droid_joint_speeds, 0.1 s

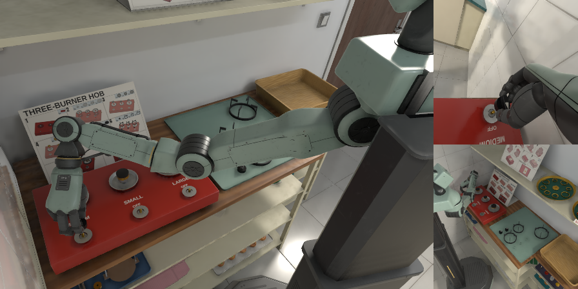R joints -71 56 46 40 -104 -88, 180 669 154, -3 1 -100, -98 22 3, 26, tips 19 33 148, 31 79 150, 8 78 149, -14 52 68. Torso joints 679. Base. Camera -385 467 909, 72 -23 -65, -22 -97 9

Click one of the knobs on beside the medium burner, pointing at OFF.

[0.01, -0.05, -0.20, -0.03, 0.23, -0.09, 0.90, 0.000, 0.000, 0.000, 0.000, 0.000, 0.000, 0.000, 0.000, 0.000, 0.000, 0.000, 0.000, 0.000, 0.000, 0.000, 0.00]
